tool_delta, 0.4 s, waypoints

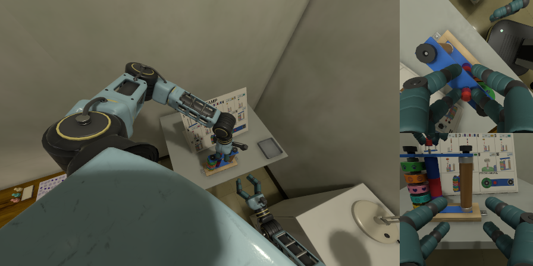R 225 700 155, -35 5 94, 94 0 35, 46, tips 19 -31 131, 19 31 131, -19 31 131, -19 -31 131. L 119 593 249, 16 98 -7, -42 0 -91, 10, tips 19 13 131, 19 -13 131, -19 -14 131, -19 14 131. Base. Head 39 58. Camera 787, 0 85 53, 100 0 0

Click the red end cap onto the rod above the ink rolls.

R500501500500500500501i500500500m500500500r500500500 L499500504500499500501t500500500i500500500m500509497r500491497 B500500500 E499500
